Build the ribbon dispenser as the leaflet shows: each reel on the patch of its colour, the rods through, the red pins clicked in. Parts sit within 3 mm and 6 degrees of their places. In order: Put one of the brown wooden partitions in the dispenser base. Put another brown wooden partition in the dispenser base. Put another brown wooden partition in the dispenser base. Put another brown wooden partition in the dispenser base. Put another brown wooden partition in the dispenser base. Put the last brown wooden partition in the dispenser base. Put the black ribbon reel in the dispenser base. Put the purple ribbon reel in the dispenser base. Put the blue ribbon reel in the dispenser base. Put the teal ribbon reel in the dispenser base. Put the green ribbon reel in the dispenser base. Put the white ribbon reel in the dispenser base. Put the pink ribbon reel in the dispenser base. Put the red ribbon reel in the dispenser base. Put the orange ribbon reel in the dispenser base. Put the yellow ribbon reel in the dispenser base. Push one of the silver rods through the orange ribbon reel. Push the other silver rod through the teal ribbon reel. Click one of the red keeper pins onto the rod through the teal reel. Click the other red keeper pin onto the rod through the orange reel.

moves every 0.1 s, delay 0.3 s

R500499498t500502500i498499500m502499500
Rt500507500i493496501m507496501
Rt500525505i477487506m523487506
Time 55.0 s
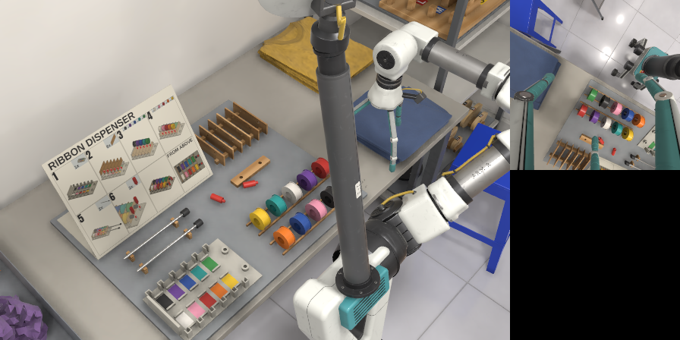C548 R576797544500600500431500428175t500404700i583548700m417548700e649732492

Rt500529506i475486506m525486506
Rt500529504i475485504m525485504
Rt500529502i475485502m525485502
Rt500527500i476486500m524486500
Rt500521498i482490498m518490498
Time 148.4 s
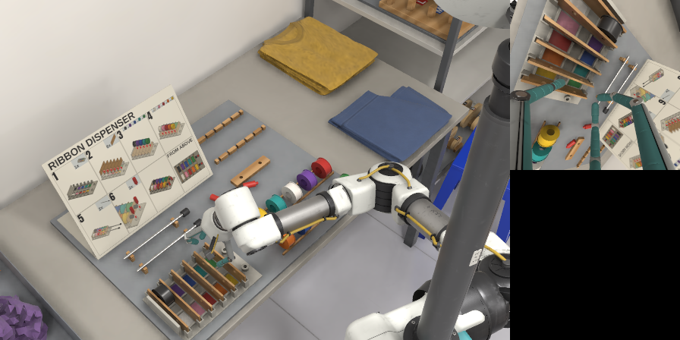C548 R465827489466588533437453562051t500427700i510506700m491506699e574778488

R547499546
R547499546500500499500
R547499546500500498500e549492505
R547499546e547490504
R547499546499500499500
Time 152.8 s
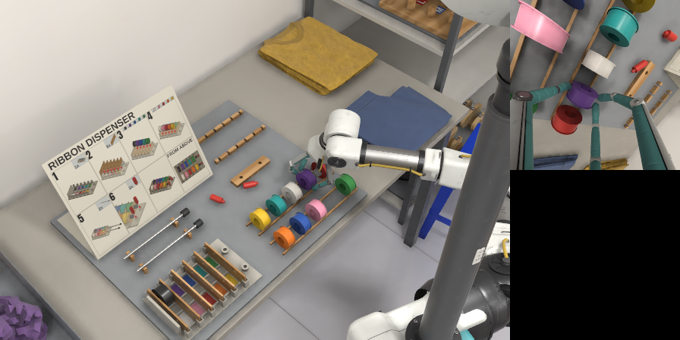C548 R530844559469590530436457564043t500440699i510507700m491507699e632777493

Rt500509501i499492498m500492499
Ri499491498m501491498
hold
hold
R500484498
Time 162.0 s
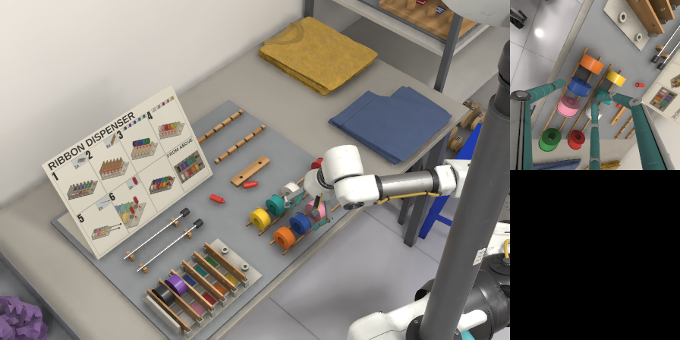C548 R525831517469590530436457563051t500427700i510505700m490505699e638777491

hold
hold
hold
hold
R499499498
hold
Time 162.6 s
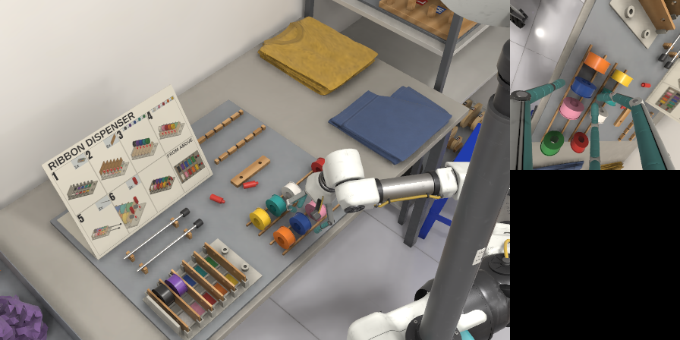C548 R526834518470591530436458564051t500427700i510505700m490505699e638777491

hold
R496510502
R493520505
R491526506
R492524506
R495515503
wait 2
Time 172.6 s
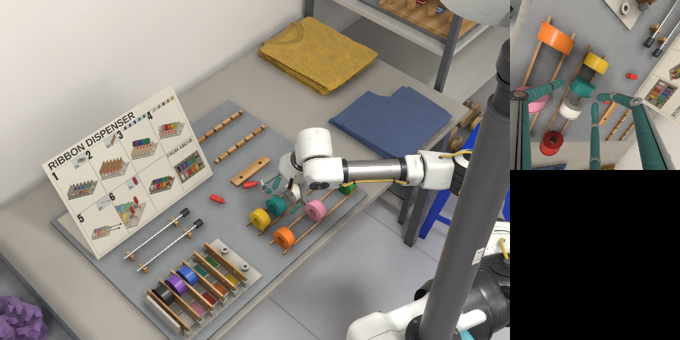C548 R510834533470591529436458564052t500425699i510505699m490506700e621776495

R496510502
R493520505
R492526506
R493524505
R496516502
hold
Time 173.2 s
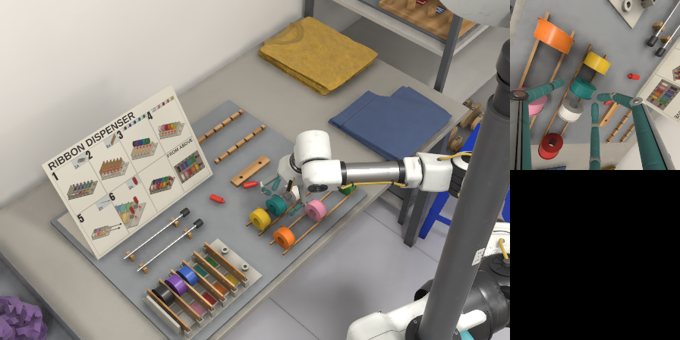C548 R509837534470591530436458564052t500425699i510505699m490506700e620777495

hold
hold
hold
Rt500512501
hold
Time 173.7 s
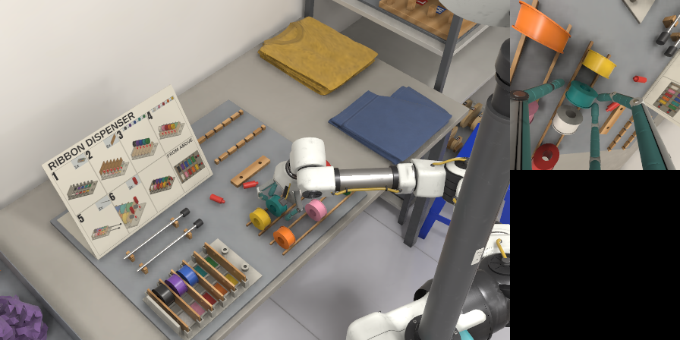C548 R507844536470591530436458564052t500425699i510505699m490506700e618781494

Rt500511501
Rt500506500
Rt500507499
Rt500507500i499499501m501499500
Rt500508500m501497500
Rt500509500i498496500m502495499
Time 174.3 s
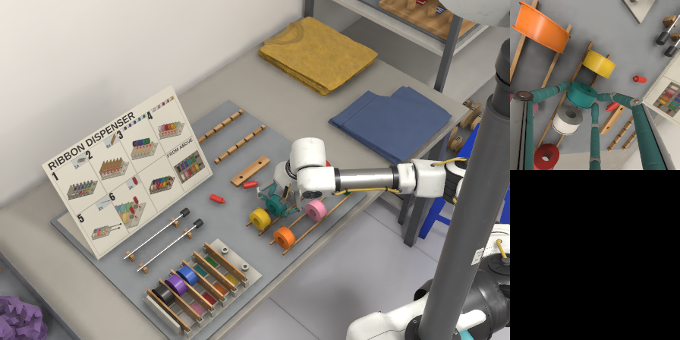C548 R507844536470591530436458564044t500438700i510506699m490506700e618781494

Rt500509500i498495499m502494499
Rt500509500i498493498m502492498
Rt500510500i499492497m502491497
hold
hold
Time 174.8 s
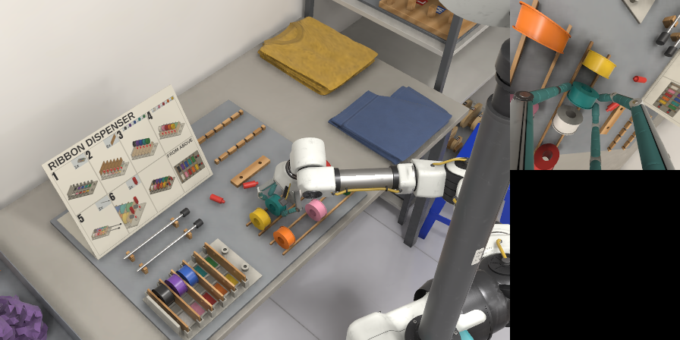C548 R507844536470591530436458564042t500441699i509507701m490507700e618781494

hold
R499485499
R499471498
R495455495501500501500e499479507
R489450488
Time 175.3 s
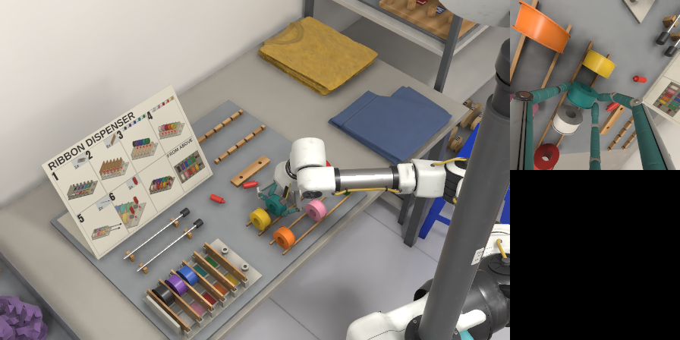C548 R507844536470591530436458564042t500440699i510506699m491506699e618781494

R477460476501500501500
R465475464
R457489455501500501500
R454495453
R454498452502500501500e458504497
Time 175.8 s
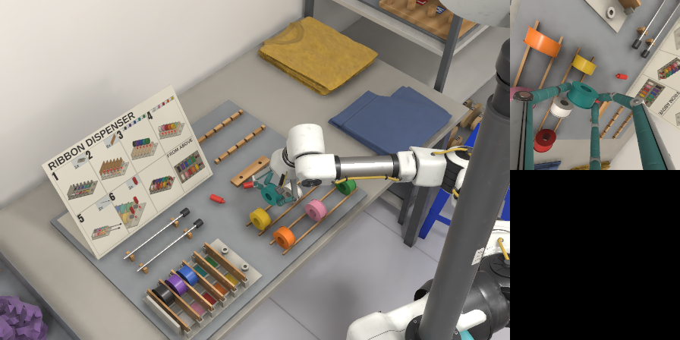C548 R503828531469590531436456563042t500440699i510506699m491506699e616774496

R454498452
R454498452501500501500
R454498452501500501500
R454499452
R454499452501500501500e452502486
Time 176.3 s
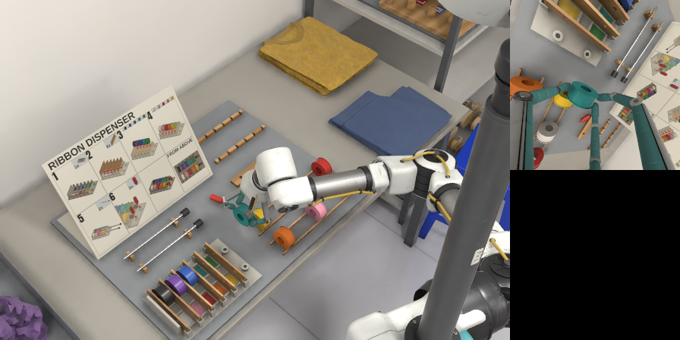C548 R483826512468589532437454563042t500440699i510506699m491506699e599775496

R454498452501500502500e452500484
R456499455
R465507464
R476514475501499501500
R488514487
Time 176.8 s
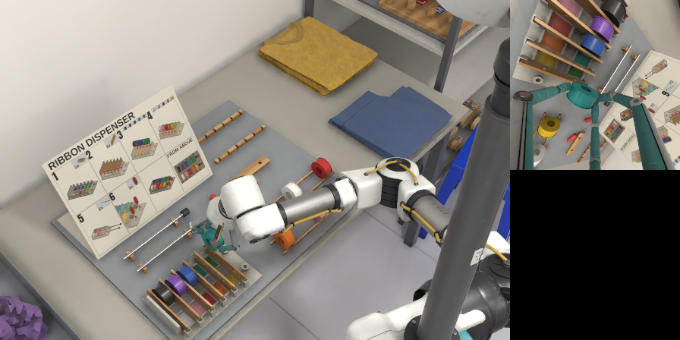C548 R464826492466588533438453562042t500440699i510506699m491506699e578777490

hold
hold
hold
R500503499t500502500i500500501m500500501
R499508499t500501500
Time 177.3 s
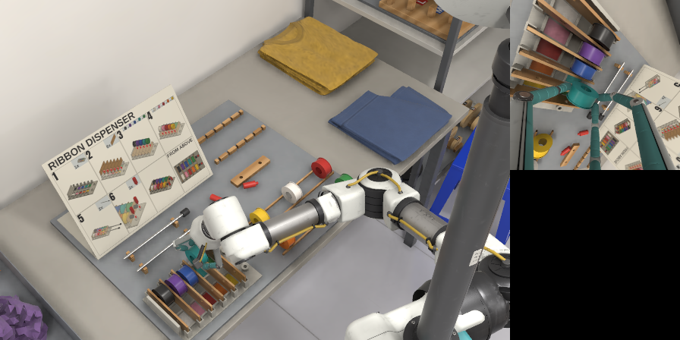C548 R456830484465587534438451561042t500440699i510506699m491506699e568779485

R499519499500501500500i499499500m500499500
R499527499m501498499
R500530499
R500526499e502510497
R500516499
hold
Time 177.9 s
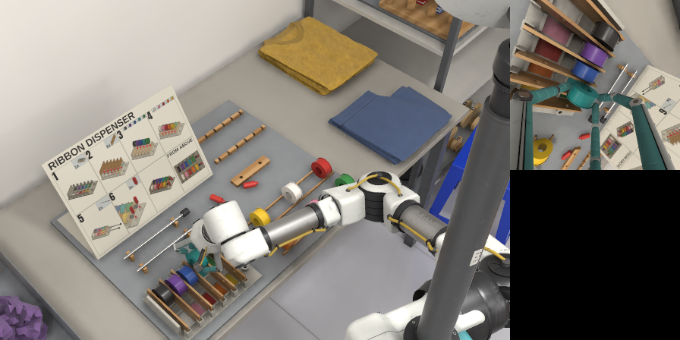C548 R456835484465587534438451562043t500439699i510507700m491507700e568782484

R499501499
hold
Rt500502500m500499500
Ri500499500
Rt500494499i500498499m500498500
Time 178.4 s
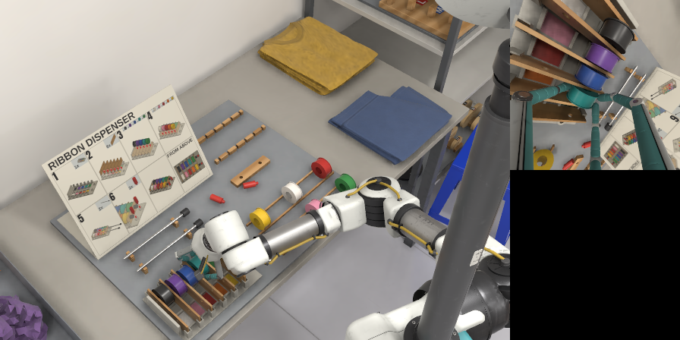C548 R456842484465587534438451562043t500439699i510506700m491507700e569785483

Rm500497500
Rt500494500i500497499m500497500
Rt500496500i500498500
Rt500497500i500499501m499499500
Rt500497500i500500501m499500500
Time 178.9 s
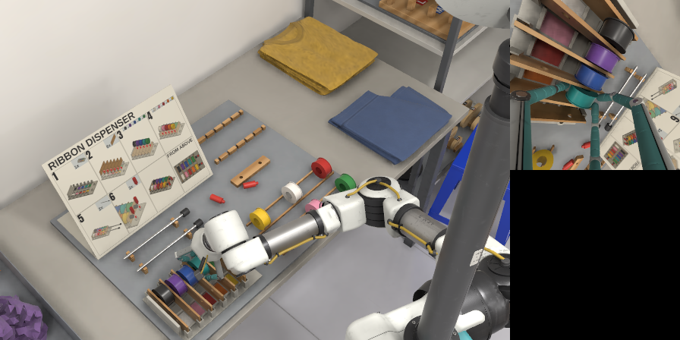C548 R456842484465587534438451562045t500434698i509505699m491505700e569785483

Ri500502501m499501500
Ri501503501m499502500
Rt500498501m499503500
Ri501500500m500502500
Rt500498500m501500500
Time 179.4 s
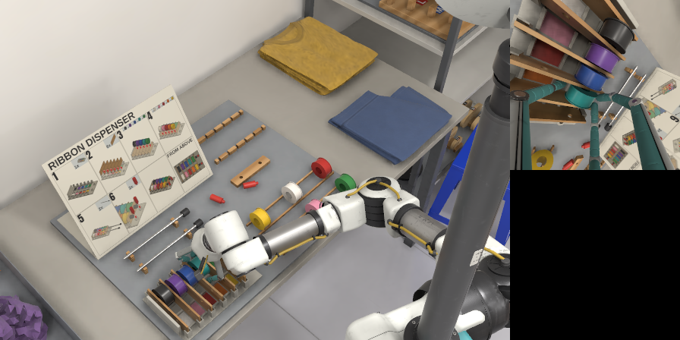C548 R456842484465587534438451562048t500429699i509505700m490505700e569785483

Rt500495499m501499500
Rt500494499
Rm500499500
hold
R499498500t500495499
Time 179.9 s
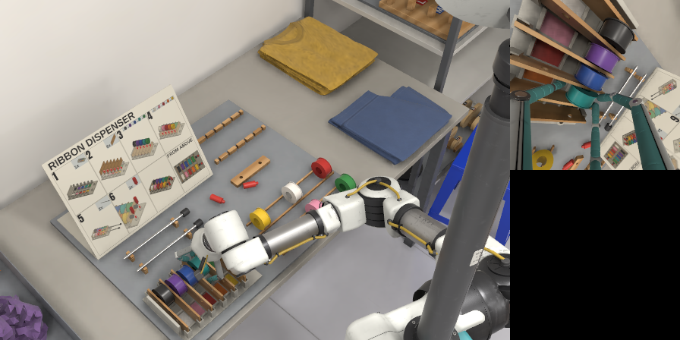C548 R456842484465587534438451562050t500428699i509506700m491507699e569785483

R499495500
R502484496
R506472492t500501500
R507461492t500503501
R507459495t500503501
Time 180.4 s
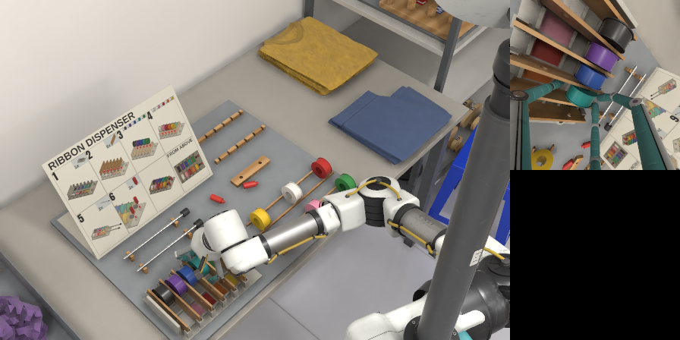C548 R456842485466587534438452562053t500423699i509506700m491506699e569785483

R513469505500500499500t500502501
R524483514e523490514
R539494525t500501500
R548498532499500499500
R554499536
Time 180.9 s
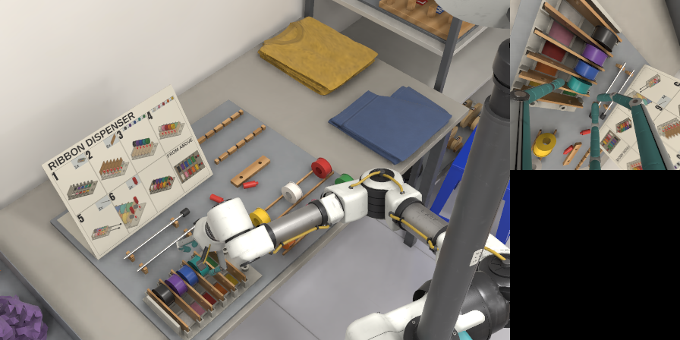C548 R458828483465587534438451562052t500425699i509506700m491506699e570780486

R555499536499500499500e560498515
R556499537e561496512
R555499536499500499500e560494509
R555499537e560495505
R555499536499500498500e559494502
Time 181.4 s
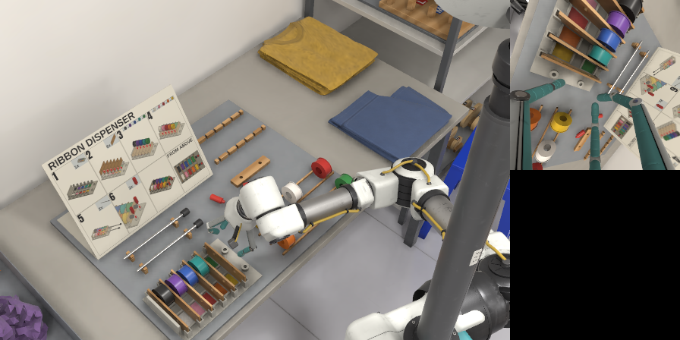C548 R478827496466588533438452562051t500426699i509506700m491506699e590779493

R556500537e558493499
R555499536e557492497
R555499537e556491494
R555499536499500499500
R556499537
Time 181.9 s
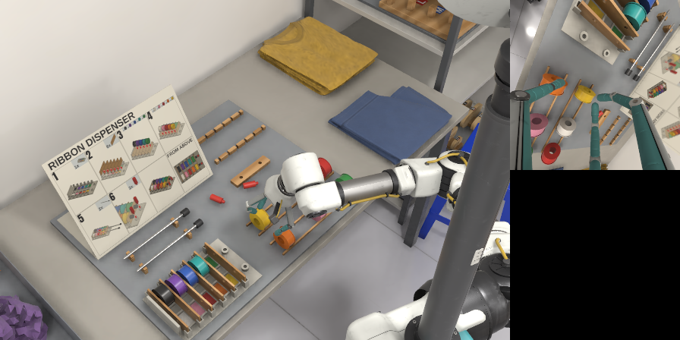C548 R502827513467589532437454562051t500426699i509506700m491506699e616776495

R556499537499500499500
R555499537
R555498537500500499500
R555498537500500498500e539486486
R555499536
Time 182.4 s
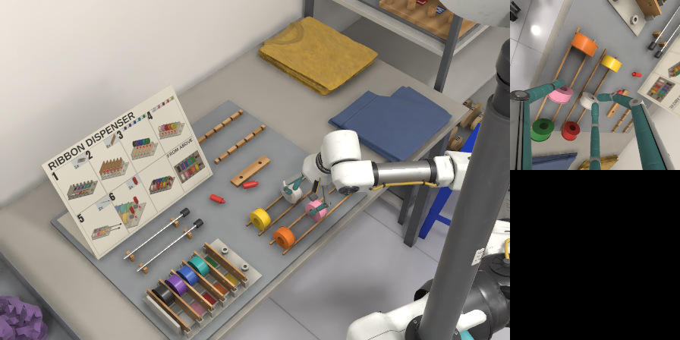C548 R526827529468590531436455563051t500426699i509506700m491506699e639773492

R555500537499500499500
R552504534
R539514525
R523522514
R509519505
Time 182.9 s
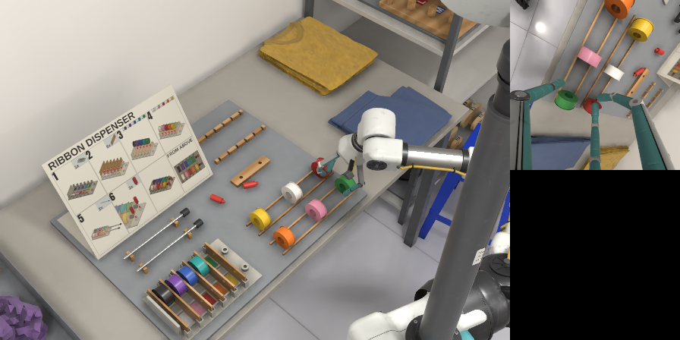C548 R549828545469590530435457563051t500426699i509506700m491506699e655768486

R502510501
hold
hold
hold
R496510502
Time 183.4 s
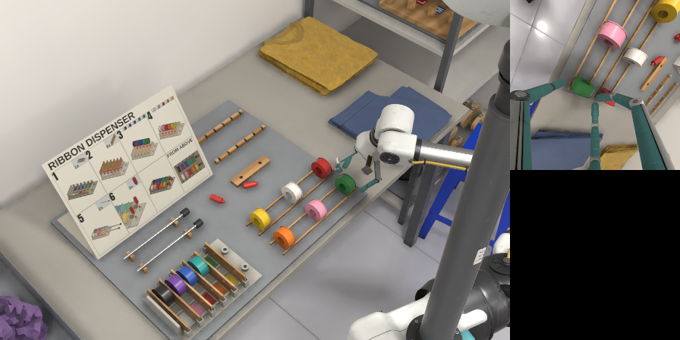C548 R560834552469590530435457563051t500426699i509506700m491506699e661769482

R493520505
R491527506
R493524505
R495515502
hold
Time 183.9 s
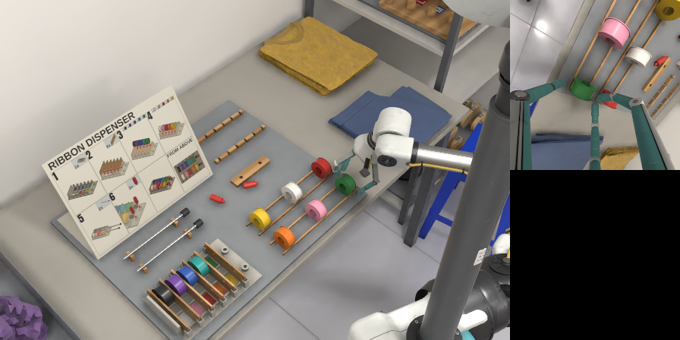C548 R559839554469591530435457563051t500426699i509506700m491506699e659770483

hold
R500499499
hold
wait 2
Rt500510501
Rt500511501
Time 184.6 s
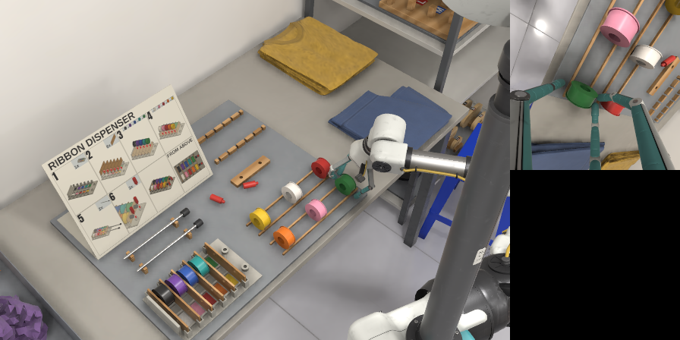C548 R557844555469590530436457563051t500426699i509506700m491506699e657773484

Rt500509500
Rt500506499
Rt500506499
Rt500507499i500499499
Rt500509500i500498499m500498500
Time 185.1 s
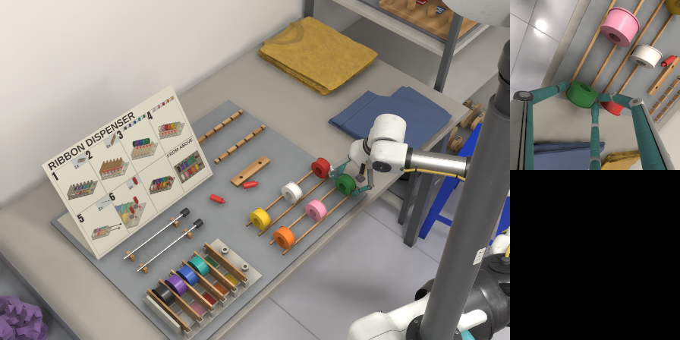C548 R558844555469590530436457563044t500437700i509506700m491506700e657773484

Rt500510500i499496498m500496499
Ri499494498m499494499
Rt500508501i499492499m500493499
Ri499491499m500491499
hold
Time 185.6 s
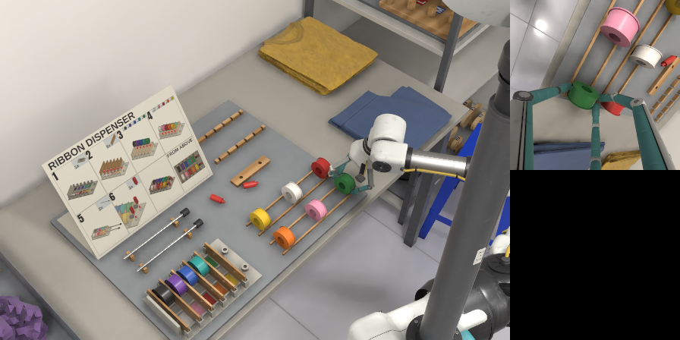C548 R558844555469590530436457563042t500441699i510507699m490507700e657773483

hold
R499484499e501491502
R498469498
R492452494
R483449487
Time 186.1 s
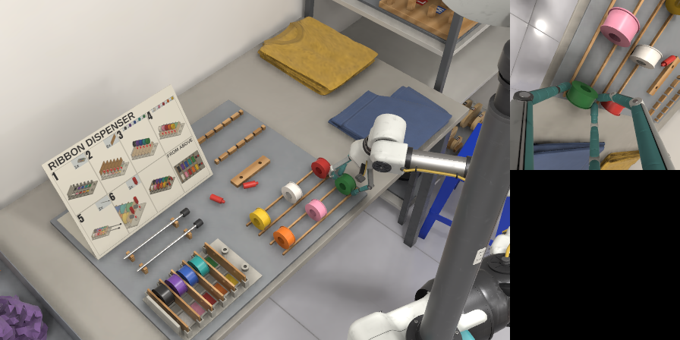C548 R558844555469590530436457563042t500439700i509505699m490504700e657773483

R468460478501500500500
R455477469
R446492462501500501500e472506513
R443497460e467508514
R442498460e463508514
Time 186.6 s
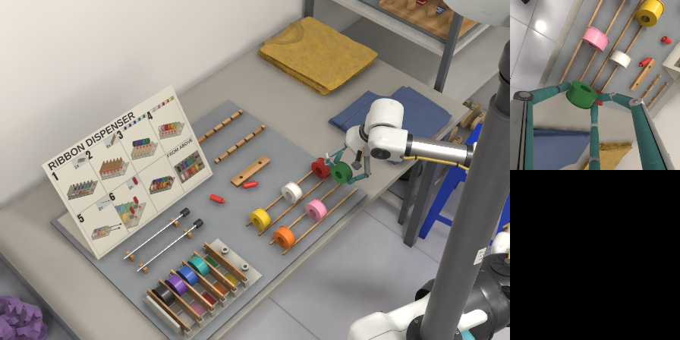C548 R551827551469590530436457563042t500439700i509505699m490504700e655768486

R442498460501500501500e459510513
R442498460e457510512
R442498460501500501500e454510511
R442498460501500501500e452509509
R442499460501500501500e449509507
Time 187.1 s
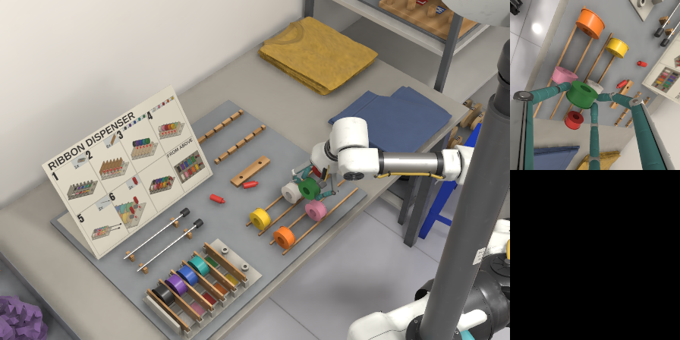C548 R527826534468590531436455563042t500439700i509505699m490504700e640771492

R442498460e447508505
R442498460501500501500e446508503
R443498460e445506500
R443498460501500501500e444505497
R443498460501500501500e443504494
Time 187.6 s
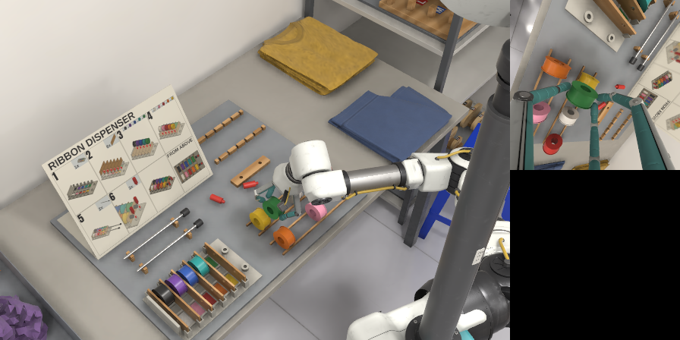C548 R502826518467589532437454562042t500439700i509505699m490504700e618775496

R442499460501500502500e442504491
R442499461e442503488
R445500462e444502485
R456507469501500501500
R470514478
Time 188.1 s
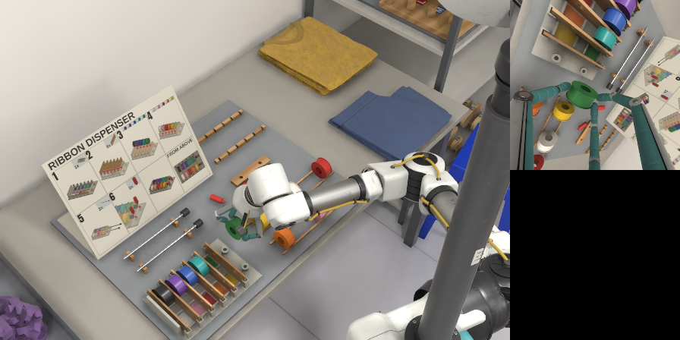C548 R478826501466588534438453562042t500439700i509505699m490504700e593776494

R485514488
hold
hold
hold
R499503499t500503500i500501501m501501500
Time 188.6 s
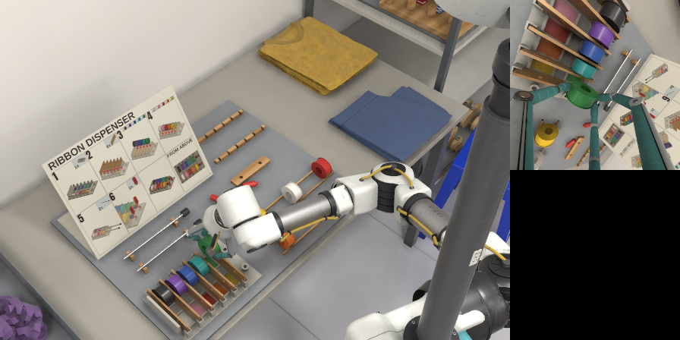C548 R463830491466588534438452562042t500439700i509505699m490504700e576779489

R498508500t500502500i500501500
R498518500
R499526499i499498499m499498500
R500529498
R500526499i500498500m499499500
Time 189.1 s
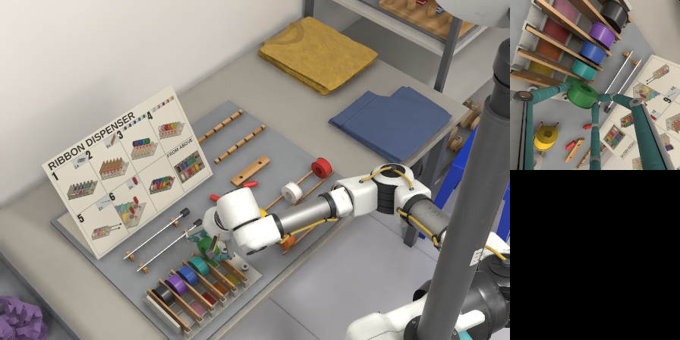C548 R463832491465587534438451562043t500439700i509507700m491506700e576780488

R500517499
hold
hold
hold
Rt500494500m501499499
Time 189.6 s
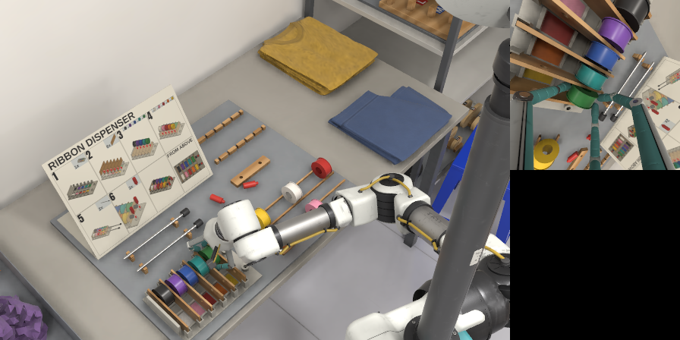C548 R463842491465587534438451562043t500439700i509506700m490506700e577785486

Rm502498499
R499500499t500494499i500498499
Rt500494499i500500499m500499500
Ri500501500m499500500
Rt500498500
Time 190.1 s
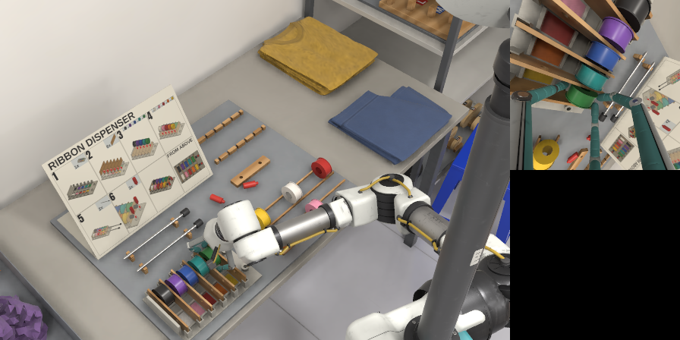C548 R463842491466587534438452562046t500433700i510505700m491505699e577786486

Rt500499501
hold
Rt500498500
Rt500496500m500501500
hold
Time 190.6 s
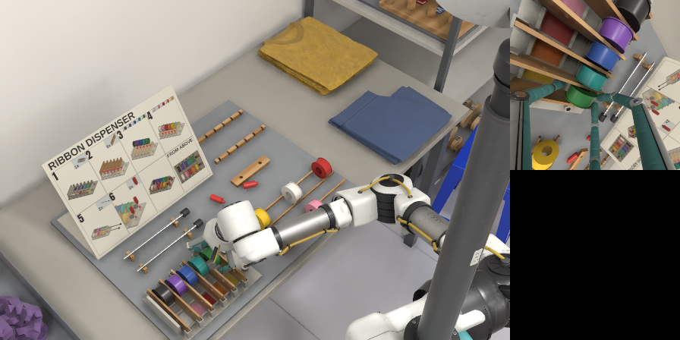C548 R462842491465587534438451562049t500428699i510505699m491505699e576786486

Rt500495499
Rt500494499
hold
R499499499
R498498500t500496499e499495502
R500490499t500497499
R504478495t500499500
